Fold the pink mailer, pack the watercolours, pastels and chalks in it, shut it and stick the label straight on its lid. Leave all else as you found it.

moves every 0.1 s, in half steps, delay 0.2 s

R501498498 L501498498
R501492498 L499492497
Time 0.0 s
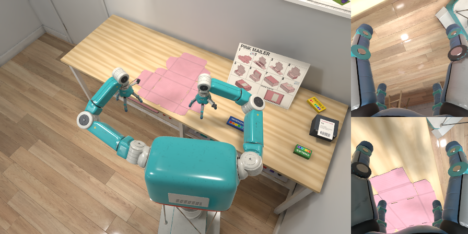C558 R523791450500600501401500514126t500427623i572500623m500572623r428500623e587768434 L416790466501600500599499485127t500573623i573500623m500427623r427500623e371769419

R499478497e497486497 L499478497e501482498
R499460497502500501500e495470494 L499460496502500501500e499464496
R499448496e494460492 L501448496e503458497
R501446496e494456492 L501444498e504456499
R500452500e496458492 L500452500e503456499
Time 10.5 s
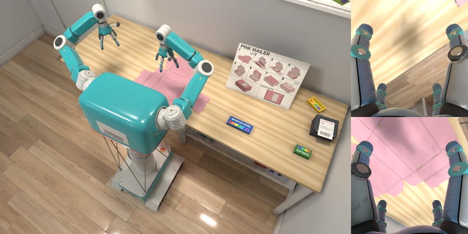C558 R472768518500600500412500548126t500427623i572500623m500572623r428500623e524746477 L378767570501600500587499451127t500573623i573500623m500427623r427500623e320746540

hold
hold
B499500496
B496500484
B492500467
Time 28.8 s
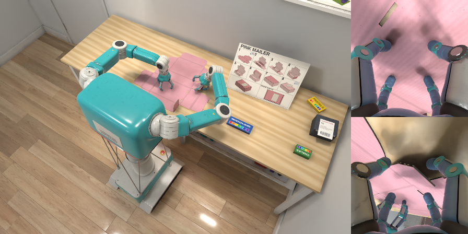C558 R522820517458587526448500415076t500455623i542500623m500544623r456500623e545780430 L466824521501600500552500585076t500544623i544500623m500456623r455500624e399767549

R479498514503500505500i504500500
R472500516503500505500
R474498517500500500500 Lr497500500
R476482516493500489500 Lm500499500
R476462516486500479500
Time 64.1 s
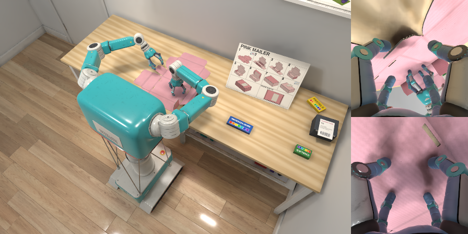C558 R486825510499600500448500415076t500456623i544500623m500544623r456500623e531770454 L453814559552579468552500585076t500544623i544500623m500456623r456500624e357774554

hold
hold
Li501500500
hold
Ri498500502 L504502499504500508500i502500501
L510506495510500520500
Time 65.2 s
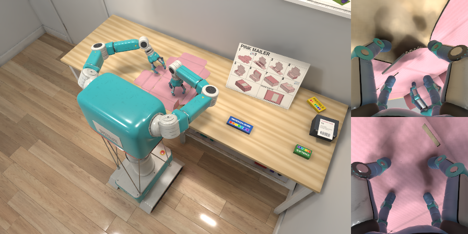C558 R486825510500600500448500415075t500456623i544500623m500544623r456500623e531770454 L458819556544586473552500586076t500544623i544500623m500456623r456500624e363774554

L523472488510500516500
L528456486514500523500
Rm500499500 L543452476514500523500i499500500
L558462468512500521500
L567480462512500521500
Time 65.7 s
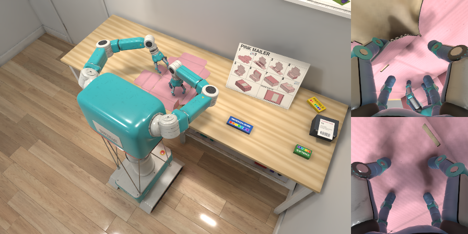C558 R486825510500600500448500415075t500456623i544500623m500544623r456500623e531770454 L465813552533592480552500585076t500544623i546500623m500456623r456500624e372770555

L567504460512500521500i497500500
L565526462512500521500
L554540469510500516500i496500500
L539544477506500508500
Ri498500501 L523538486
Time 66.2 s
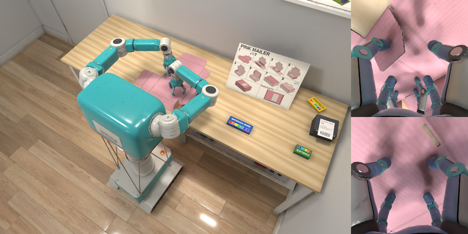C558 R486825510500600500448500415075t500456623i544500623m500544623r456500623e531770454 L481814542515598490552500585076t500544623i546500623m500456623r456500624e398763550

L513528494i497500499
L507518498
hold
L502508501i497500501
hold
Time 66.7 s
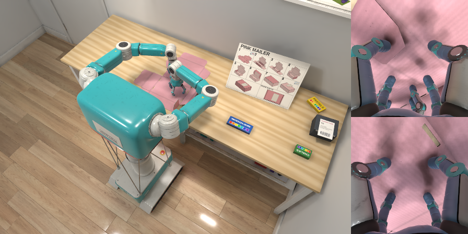C558 R486825510500600501448501415075t500456623i544500623m500544623r456500623e531770454 L485821539512599493552500586076t500544623i545500622m500456623r456500624e406766545

hold
Li497500502
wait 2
L494482506i496500502
Rr493500500 L484456512
L467436523i498500501
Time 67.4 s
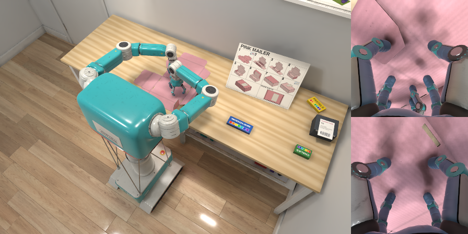C558 R486825510500600501448500415075t500456623i544500623m500544623r456500623e531770454 L485821539512599493552500586076t500544623i544500623m500456623r456500624e407766545

L452436531
Rr493500501 L434444542i502500499
Rm500500501 L420456540i503500499
L416474501
L417490451
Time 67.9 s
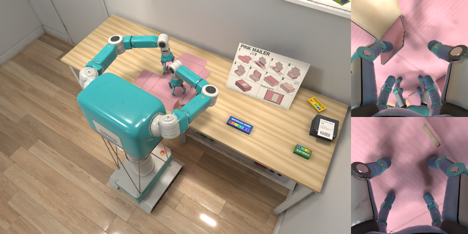C558 R486825510500600500448500415075t500456623i544500623m500544623r455500622e531770454 L473806547513599492552500586076t500544623i542500624m500456623r456500624e395759551

L419496426
Ri499500501 L419498424
Rr494500502 L419504424e441496507
L422512423e444498505
L424522421
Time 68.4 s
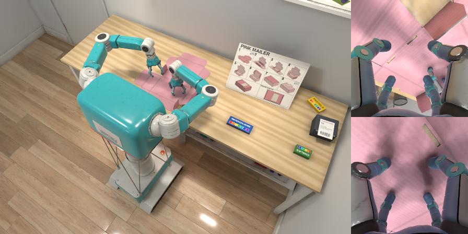C558 R486825510500600500448500415075t500456623i544500623m500544623r455500623e531770454 L448805531513599493552499586076t500544623i544500623m500456623r456500624e372758557

L427532424
L435546433498500499500
L449556444
L470554468
L490546491
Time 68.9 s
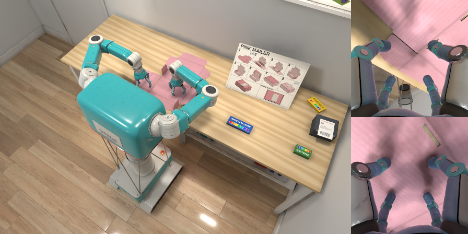C558 R486825510500600500448500415075t500456623i544500623m500544623r456500623e531770454 L430814513514599492552499586076t500544623i544500623m500456623r456500624e363761557

L500534500
L502526501
hold
L501504503
hold
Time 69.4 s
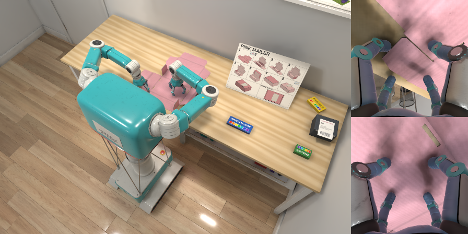C558 R486825510500600500448500415075t500456623i544500623m500544623r456500623e531770454 L428824510513599492552500586076t500544623i544500622m500456623r456500624e361769555

hold
L506502494
L510502488i501500501
L513502485
Rm500501500 L514502490i498500502
L510502495i495500502
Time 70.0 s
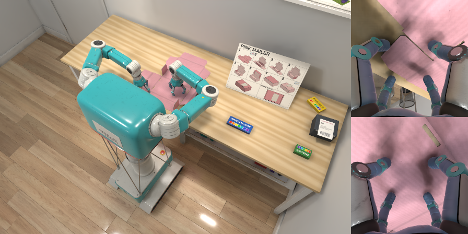C558 R486825510500600500448500415075t500456623i544500623m500544623r456500623e531770454 L429824509513599493552500586076t500544623i547500622m500456623r456500624e363770555

hold
L504500499i490500501
L504496499i489500501
L505490497i488500500
L505486497i489500500
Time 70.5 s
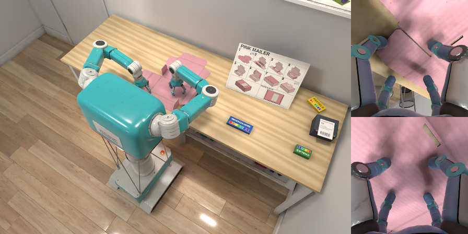C558 R486825510500600501448500415075t500456623i544500623m500544623r456500623e531770454 L430823508512599493552500586076t500544623i551500624m500456623r456500624e366770555

L507480498i488500499
Rr493500501 L508478496i486500499
L510476495i485500498
L514472494i484500498
Ri498500501 L518470491i483500497
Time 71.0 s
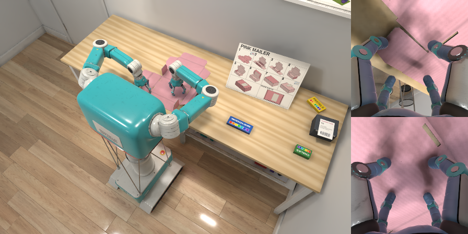C558 R485825510500600501448500415075t500456623i545500623m500544623r456500623e531770454 L431820507513599493552500586076t500544623i550500624m500456623r456500624e367768556

L520470490i481500497e525480502
L523472488i479500497
L520472490497502497500i477500497
L491474508490502486500i476500497
L459484529485500474500i475500497
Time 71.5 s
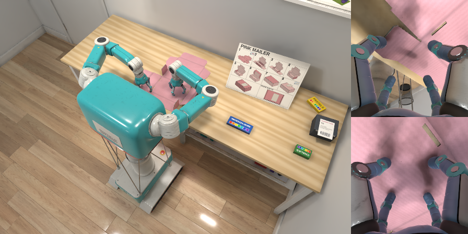C558 R485825510500600501448500415075t500456623i545500623m500544623r456500623e531770454 L434813506512599493552500586076t500544623i552500623m500456623r456500624e372764556

Rm500501501 L444526537482500469500i482500498
L450562530482500471500i505500502
L474556515482500471500i514500503
L497528501485500474500i515500502
L507508498490500484500i509500501
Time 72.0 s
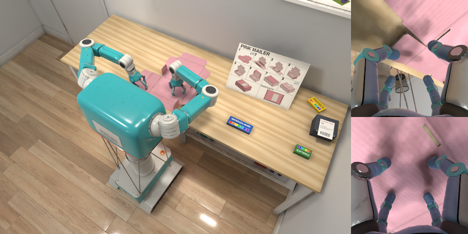C558 R486825510500600500448500415075t500456623i544500623m500544623r456500623e531770454 L425817511531593481552500585076t500544623i529500621m500456623r456500624e344766553

hold
hold
L501498503500500500500i503500500
hold
L502498501
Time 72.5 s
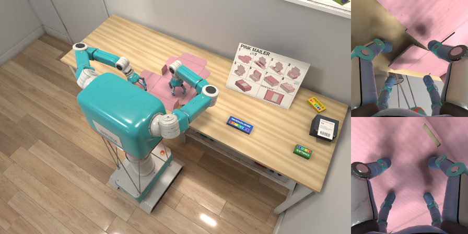C558 R486825510500600500448500415075t500456623i544500623m500544623r455500623e531770454 L426820511542587474552500585076t500544623i542500623m500456623r456500624e335769549

Ri498500502 L513498494499500497500i503500501
L523498486495500494500i503500501
L528498484i503500501
L528496486500500500500
L525482487507500511500e559498519
L525464487512500521500
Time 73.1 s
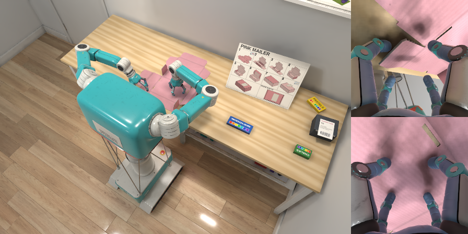C558 R486825510500600500448500415075t500456623i544500623m500544623r455500623e531770454 L429820508544585472552500585076t500544623i544500623m500456623r456500624e338772550

Rm500501500 L536452480514500523500
Ri499500501r494500501 L549454471514500523500i499500500
L562470463512500521500i498500499
L570490459512500521500i496500499
L567516460512500521500
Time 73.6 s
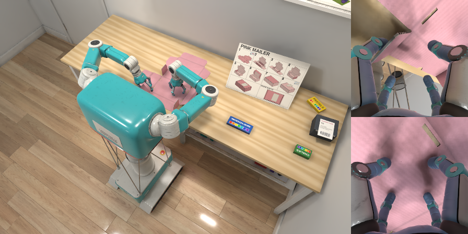C558 R486825510500600500448500415075t500456623i544500624m500544623r455500623e531770454 L438812503530594482552500585076t500544623i548500624m500456623r456500624e363769556

L562534465513500519500i496500500
Ri499500500 L546544473507500511500i496500500
L531542482i496500500e538518481
L516534490500500500500i496500500
L509522497
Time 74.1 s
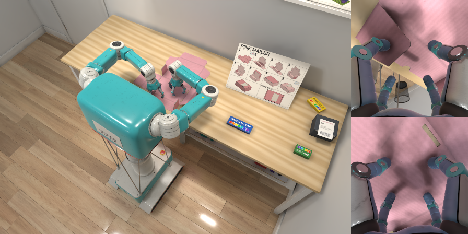C558 R486825510500600500448500415076t500456623i544500623m500544623r455500623e531770454 L453817494513599492552500585076t500544623i546500623m500456623r456500624e395770549

L504512499
hold
L502508501i497500502
Ri498500502
hold
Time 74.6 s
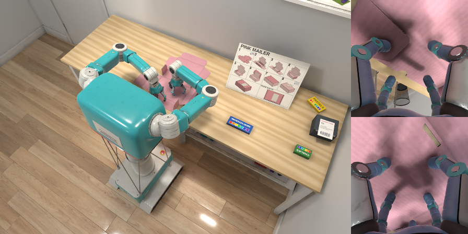C558 R486825510499600501448500415076t500456623i545500623m500544623r455500623e531770454 L456822492512599493552500585076t500544623i545500622m500456623r456500624e398771548

hold
Rm500501501 L494482505t500508500i506500503m500492501r491500500
L484456512t500517500i517500502m500483500r483500499
L467438523t500520500i526500500m500480500r479500499
L452436531i522500498
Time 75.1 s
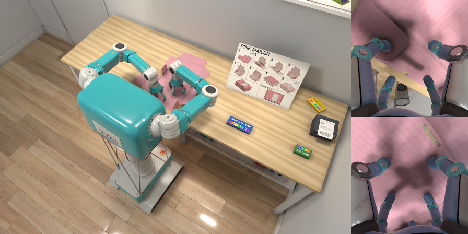C558 R486825510500600500448500415076t500456623i544500623m500544623r455500623e531770454 L455820493512599493552500585079t500546623i545500623m500454623r454500624e398771548

L435442540i508500498
L427452546498498499500i499500499
L452468533489492494500
L486480512478486489500i498500500
L501486503475482488500
